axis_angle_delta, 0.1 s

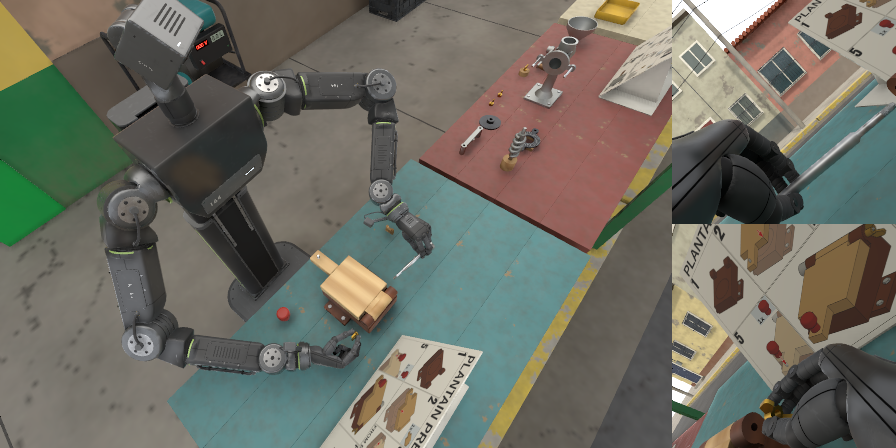R 559 -81 70, 12 99 -2, 96 -12 -26, 7, tips 13 28 105, 20 47 105, 5 48 105, -9 36 47, -18 35 42. L 571 214 76, 54 -11 -83, -82 16 -55, 5, tips 12 -29 103, 19 -46 105, 4 -46 105, -9 -36 47, -18 -35 43. Base. Camera 721 -224 923, -40 37 -84, 77 63 -9

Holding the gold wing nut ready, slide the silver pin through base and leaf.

right position: 0.0 0.0 0.0; gripper: 0.0; thumb: 0.2 1.0 -0.3; index: -0.2 -0.6 -0.2; middle: -0.1 -0.5 -0.2; ring: 0.0 -0.1 0.0; little: 0.0 0.0 0.0
left position: 0.4 -1.1 -0.2; rotation: 0.16 0.05 0.99 6.1; gripper: 0.0; thumb: 0.1 -1.4 -0.5; index: -0.2 0.7 -0.3; middle: 0.1 0.8 -0.4; ring: 0.0 0.1 0.0; little: 0.0 0.0 0.0
base: 0.0 0.0 0.0
